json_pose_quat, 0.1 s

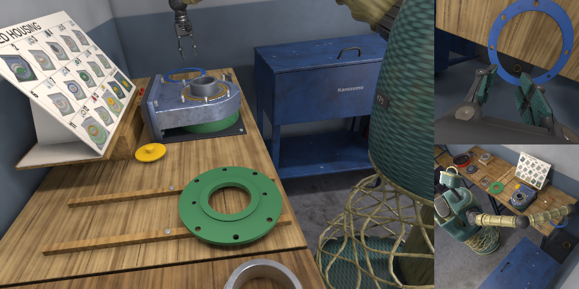R 802 -754 935, -5 -2 -100, 97 25 -5, 46. Base. Camera 481 559 1266, 14 -82 -55, -99 -11 -9
{"arm": {"position": [0.802, -0.754, 0.935], "rotation": [0.012, -0.612, -0.790, 0.024], "gripper": 0.046}, "base": [0.000, 0.000, 0.000]}

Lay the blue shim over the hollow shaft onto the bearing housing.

{"arm": {"position": [0.806, -0.756, 0.927], "rotation": [-0.001, -0.435, -0.901, 0.012]}}
